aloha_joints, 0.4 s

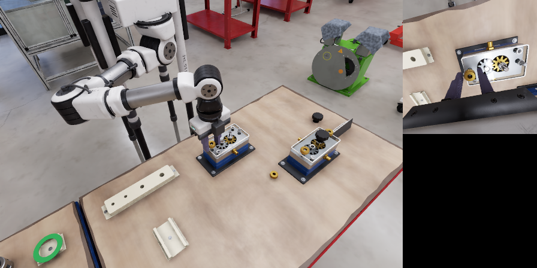R joints 70 89 -81 129 -84 98 -124, 608 -42 97, -1 0 -100, -3 100 0, 34. Torso joints 637. Base. Camera 988 -297 615, -60 35 -72, 57 82 -7
[1.230, 1.557, -1.405, 2.244, -1.471, 1.710, -2.156, 0.31, 0.637, 0.000, 0.000, 0.000]

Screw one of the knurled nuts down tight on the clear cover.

[1.224, 1.535, -1.393, 2.241, -1.477, 1.734, -2.827, 0.00, 0.636, 0.000, 0.000, 0.000]
